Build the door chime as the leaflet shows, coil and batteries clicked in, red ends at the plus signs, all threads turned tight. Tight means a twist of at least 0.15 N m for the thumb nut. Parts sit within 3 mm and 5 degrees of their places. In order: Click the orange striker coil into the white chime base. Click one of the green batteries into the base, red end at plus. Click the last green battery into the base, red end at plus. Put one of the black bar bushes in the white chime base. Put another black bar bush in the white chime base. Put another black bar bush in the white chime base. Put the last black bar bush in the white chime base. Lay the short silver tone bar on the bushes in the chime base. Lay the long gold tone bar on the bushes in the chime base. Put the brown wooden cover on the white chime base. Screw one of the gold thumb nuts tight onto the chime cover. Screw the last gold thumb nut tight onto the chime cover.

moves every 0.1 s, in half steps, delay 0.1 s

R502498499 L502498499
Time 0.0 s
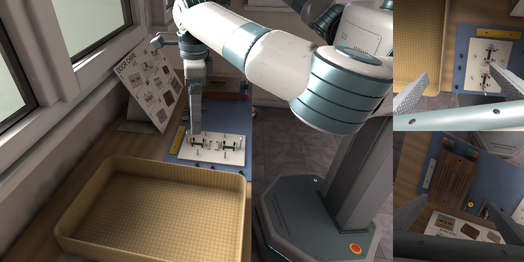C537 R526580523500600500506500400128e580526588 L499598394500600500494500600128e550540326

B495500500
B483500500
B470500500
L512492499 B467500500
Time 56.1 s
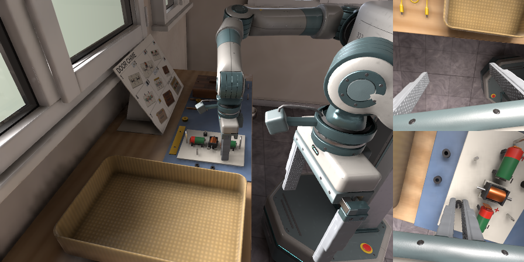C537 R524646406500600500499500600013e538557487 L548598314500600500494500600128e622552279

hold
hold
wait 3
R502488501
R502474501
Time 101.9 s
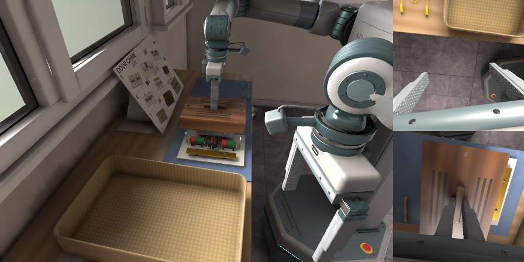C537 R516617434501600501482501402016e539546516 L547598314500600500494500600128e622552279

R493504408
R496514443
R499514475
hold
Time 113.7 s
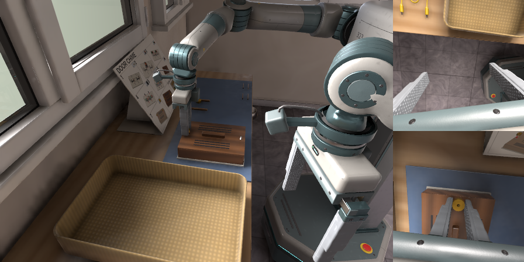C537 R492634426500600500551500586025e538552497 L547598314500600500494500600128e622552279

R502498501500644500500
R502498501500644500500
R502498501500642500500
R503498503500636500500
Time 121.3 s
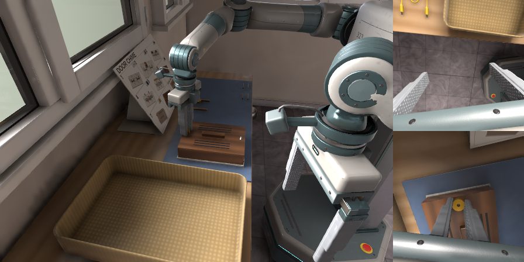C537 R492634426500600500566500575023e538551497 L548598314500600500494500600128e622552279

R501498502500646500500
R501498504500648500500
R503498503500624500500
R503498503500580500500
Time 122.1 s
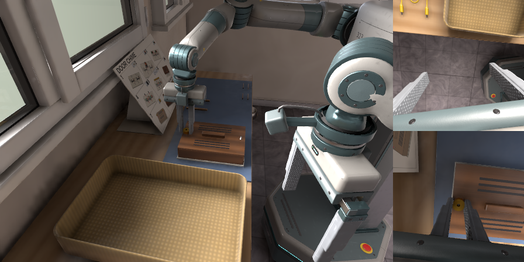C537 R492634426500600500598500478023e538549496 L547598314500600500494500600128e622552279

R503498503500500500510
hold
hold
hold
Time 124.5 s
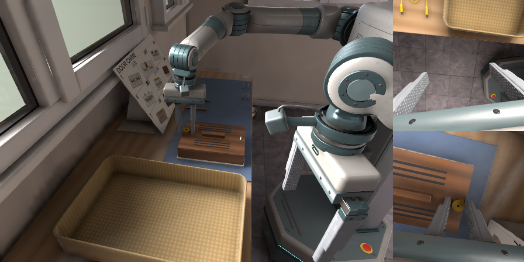C537 R492634426500600500402500480033e537557498 L547598314500600500494500600128e622552279

R501498504500352500500
R501498504500354500500
R501498502500354500500e500506492
R502498501500354500500
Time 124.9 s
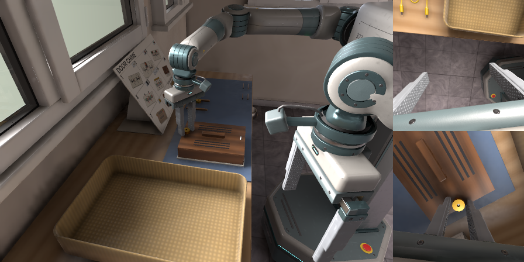C537 R492634426500600500448500415033e537558498 L547598314500600500494500600128e622552279

R502498501500352500500
R502498501500352500500
R502498501500352500500
R501498502500352500500
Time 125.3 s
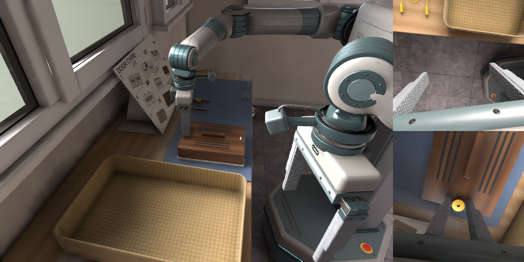C537 R492634426500600500517500401033e537559498 L547598314500600500494500600128e622551279

R502498501500360500500
R502498501500398500500
hold
hold
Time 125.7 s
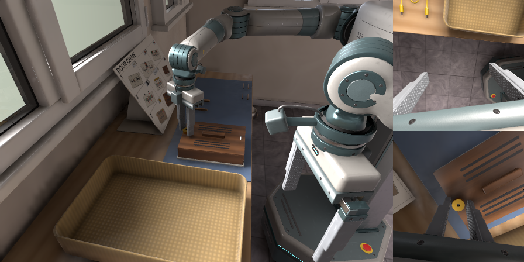C537 R492634426500600500572500430033e537560498 L547598314500600500494500600128e622551279

R501498504500494500467
hold
hold
hold
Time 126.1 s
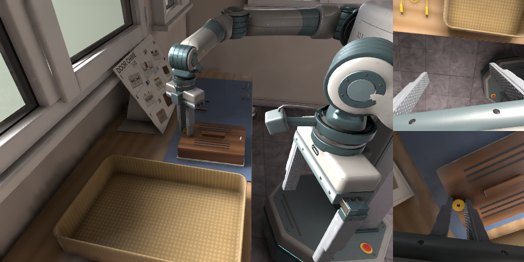C537 R492634426500600500574500432025e537560498 L548598314500600500494500600128e622551279

R502498501498508501500
R502498501498546501500
R502498501500590500500
R502498501500624500500
R502498501500640500500e500494492
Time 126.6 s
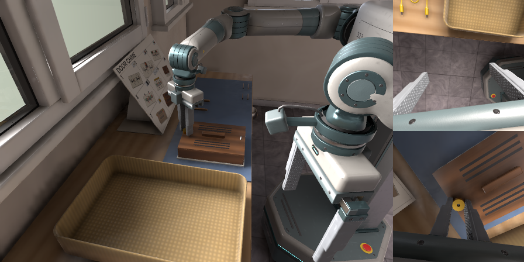C537 R492634426500600500551500414025e537560498 L547598314500600500494500600128e622551279

R502498501500644500500 Le498498501
R503498503500646500500e500494494
R503498503500646500500
R502498501500648500500
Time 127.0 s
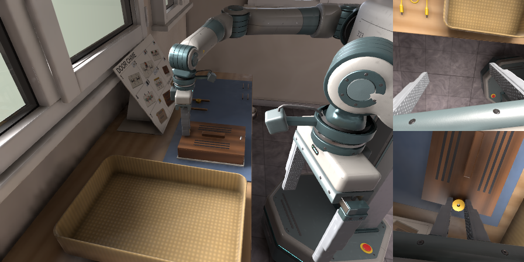C537 R492634426500600500464500407025e537558498 L548598314500600500494500600128e622551279

R502498501500648500500
R502498501500648500500
R502498501500648500500
R502498501500648500500
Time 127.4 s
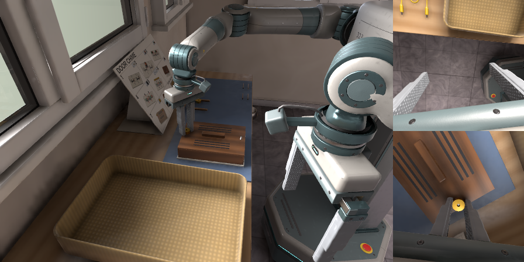C537 R492634426500600500412500453025e537558498 L548598314500600500494500600128e622551279

R502498501500648500500
R502498501500648500500e502488491
R502498501500648500500
R502498501500648500500
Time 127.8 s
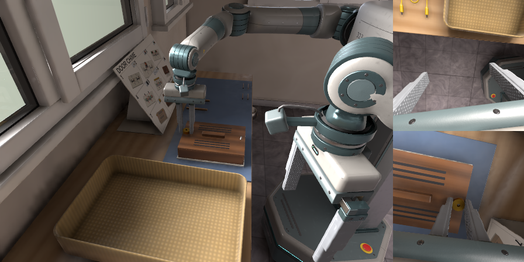C537 R492634426500600500410500543025e537556498 L548598314500600500494500600128e622552279

R502498501500646500500
R501498502500646500500
R501498502500648500500
R501498502500648500500
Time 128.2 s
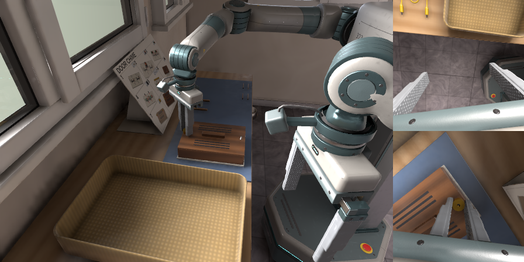C537 R492634426500600500460500592025e538554497 L548598314500600500494500600128e622552279

R501498502500648500500
R501498502500648500500
R501498502500648500500
R501498502500648500500
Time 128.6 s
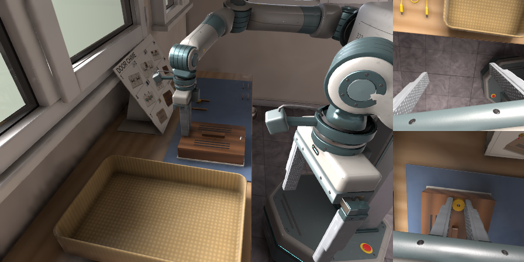C537 R492634426500600500540500592025e538553497 L548598314500600500494500600128e622552279

R501498502500648500500
R501498502500648500500
R501498504500648500500
R501498504500640500500
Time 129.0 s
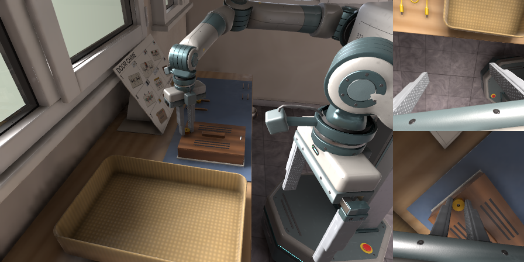C537 R492634426500600500594500533025e538551497 L548598314500600500494500600128e622552279

R503498503500602500500
hold
hold
hold
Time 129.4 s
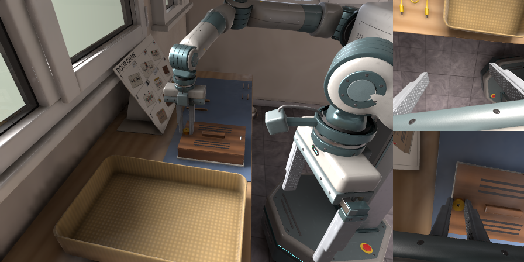C537 R492634426500600500598500480025e538550496 L547598314500600500494500600128e622552279

R502498501500502500500
hold
hold
R503498503500500500510
R501498504500500500509
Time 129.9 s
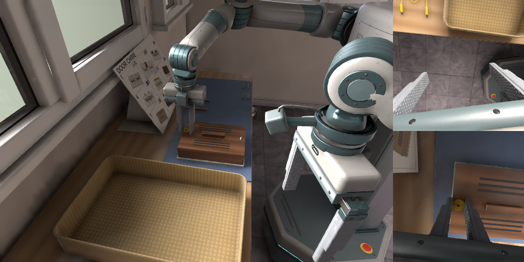C537 R492634426500600500598500478025e538550496 L547598314500600500494500600128e622552279

hold
hold
R502498501500476500500
R502498501500432500500
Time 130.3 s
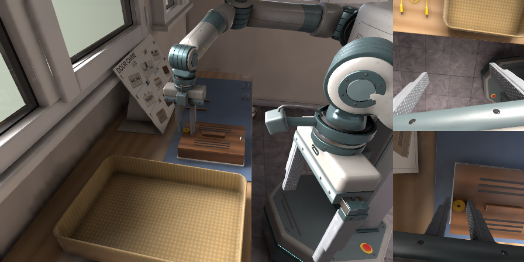C537 R492634426500600500598500480034e538550496 L547598314500600500494500600128e622552279

R502498501500390500500
R502498501500366500500
R502498501500356500500
R502498501500354500500
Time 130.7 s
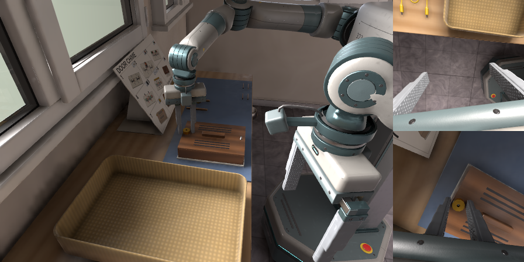C537 R492634426500600500594500535034e538552497 L547598314500600500494500600128e622552279

R502498501498352501500e499508498
R501498502498352501500
R501498502498352501500
R502498501500354500500
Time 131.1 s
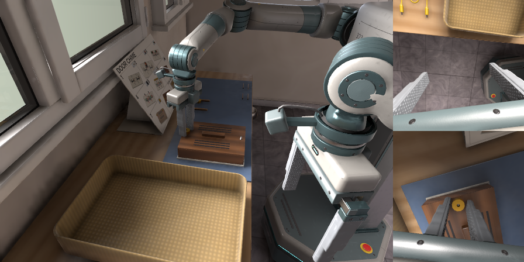C537 R492634426500600500538500593034e538553497 L547598314500600500494500600128e622552279

R502498501500354500500
R502498501500352500500
R502498501498352501500
R501498502498352501500
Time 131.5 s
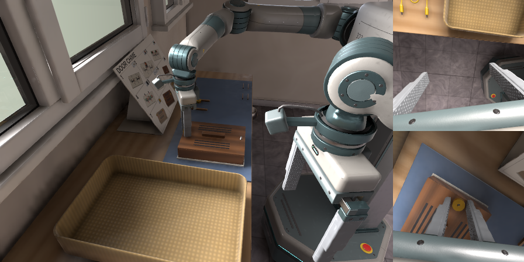C537 R492634426500600500458500591034e537555497 L547598314500600500494500600128e622552279

R502498501498354501500
R501498504501352502500
R503498503500352500500
R502498501500352500500
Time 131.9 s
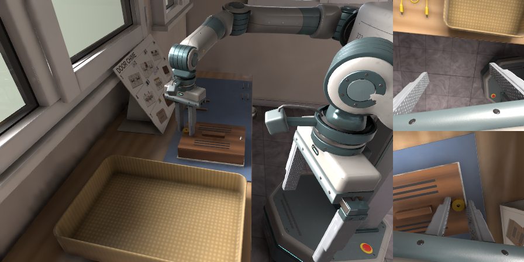C537 R492634426500600500405500531034e537557498 L547598314500600500494500600128e622552279

R502498501500354500500
R501498502500354500500
R501498502500352500500
R502498501500352500500
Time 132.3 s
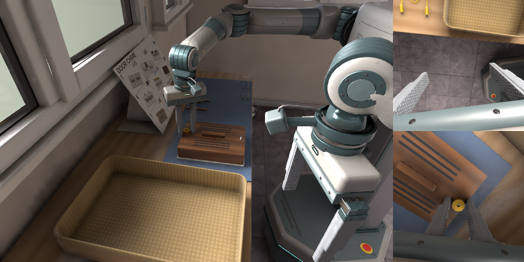C537 R492634426500600500412500452034e537558498 L547598314500600500494500600128e622552279

R502498501500352500500e500504494
R503498503500352500500
R503498503500352500500
R503498503500354500500
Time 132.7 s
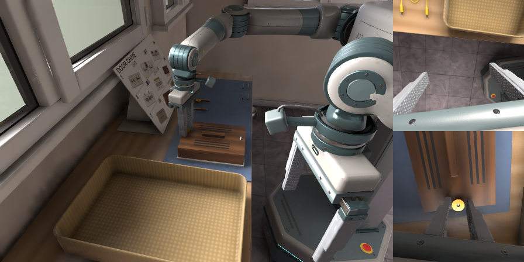C537 R492634426500600500487500401034e537559498 L547598314500600500494500600128e622551279

R502498501500354500500
R501498502500354500500
R502498501500376500500
R502498501500420500500
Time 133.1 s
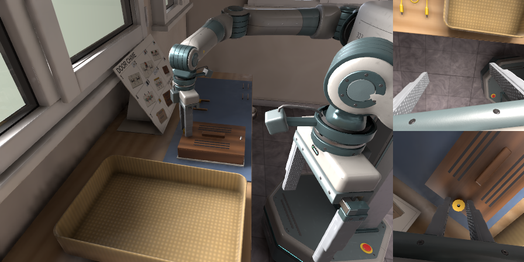C537 R492634426500600500561500421034e537560498 L547598314500600500494500600128e622551279

hold
hold
R501498502500498500467
hold
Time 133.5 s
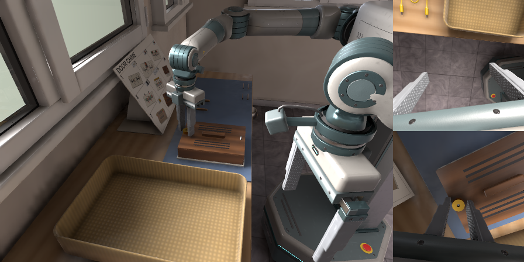C537 R492634426500600500574500432034e537560498 L548598314500600500494500600128e622551279

hold
hold
R502498501500524500500
R502498501500568500500
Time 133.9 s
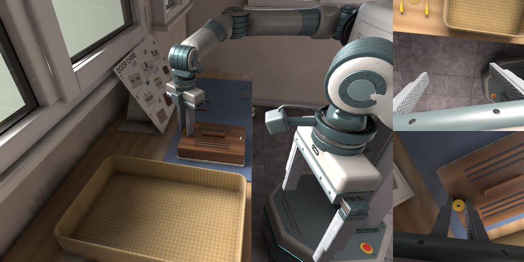C537 R492634426500600500573500432025e537560498 L548598314500600500494500600128e622551279

R502498501500610500500
R502498501500634500500
R502498501500642500500
R502498501500646500500e500494492
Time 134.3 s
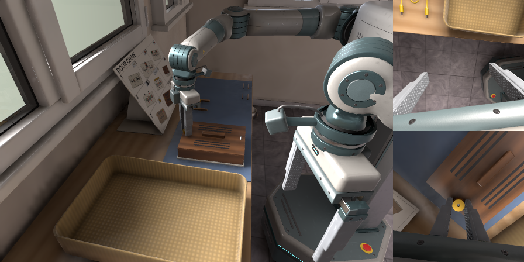C537 R492634426500600500515500401025e537560498 L547598314500600500494500600128e622551279

R502498501500648500500
R502498501500648500500
R502498501500648500500
R502498501500648500500
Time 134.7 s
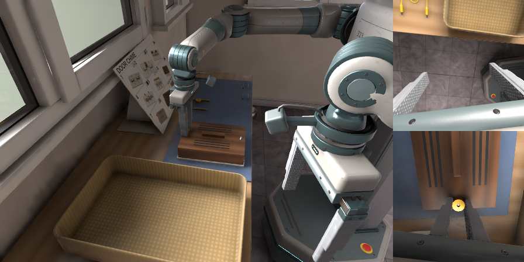C537 R492634426500600500437500422025e537558498 L547598314500600500494500600128e623551279

R502498501500648500500
R502498501500648500500
R502498501500646500500
R502498501500646500500e502488491
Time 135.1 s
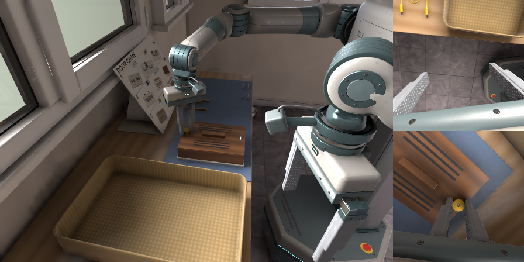C537 R492634426500600500401500483025e537558498 L547598314500600500494500600128e623551279

R502498501500648500500
R502498501500648500500
R502498501500648500500
R502498501500648500500
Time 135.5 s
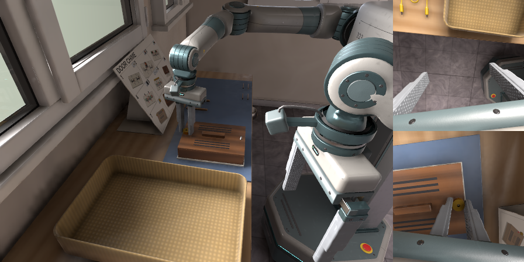C537 R492634426500600500420500560025e537555498 L548598314500600500494500600128e622552279

R502498501500648500500
R502498501500648500500
R502498501500648500500
R502498501500648500500
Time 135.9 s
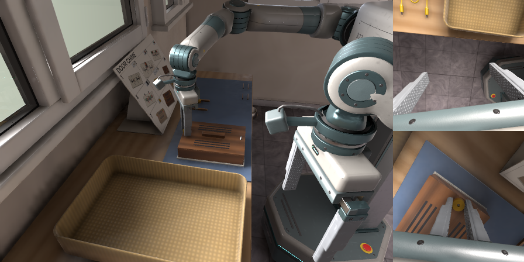C537 R492634426500600500490500600025e538554497 L547598314500600500494500600128e622552279

R502498501500646500500
R502498501500646500500
R502498501500648500500
R502498501500648500500
